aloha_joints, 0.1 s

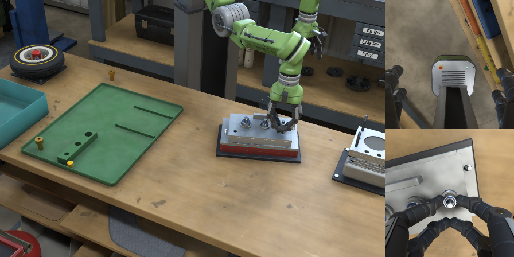R joints 2 27 17 60 133 126 94, 616 -231 93, 5 -4 -100, 78 63 1, 13, tips 19 -14 146, 18 15 146, -18 6 146, -18 -6 146. L joints -26 -37 79 67 125 141 -118, 386 47 134, 0 0 -100, 0 -100 0, 126, tips 18 74 147, 18 -74 147, -18 -74 147, -18 74 147. Torso joints 787. Base. Camera 1491 -1130 984, -67 44 -60, 54 84 2
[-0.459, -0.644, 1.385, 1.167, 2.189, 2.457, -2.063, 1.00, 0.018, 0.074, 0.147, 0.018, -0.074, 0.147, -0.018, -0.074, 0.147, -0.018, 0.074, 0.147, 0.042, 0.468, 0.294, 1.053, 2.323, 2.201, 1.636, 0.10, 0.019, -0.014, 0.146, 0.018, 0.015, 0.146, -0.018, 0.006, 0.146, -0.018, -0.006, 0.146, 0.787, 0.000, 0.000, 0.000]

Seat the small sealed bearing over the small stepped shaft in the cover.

[-0.459, -0.643, 1.385, 1.167, 2.190, 2.457, -2.063, 1.00, 0.018, 0.074, 0.147, 0.018, -0.074, 0.147, -0.018, -0.074, 0.147, -0.018, 0.074, 0.147, 0.057, 0.504, 0.277, 1.012, 2.346, 2.206, 1.624, 0.00, 0.019, -0.007, 0.143, 0.018, 0.006, 0.142, -0.018, -0.002, 0.142, -0.018, 0.002, 0.142, 0.787, 0.000, 0.000, 0.001]
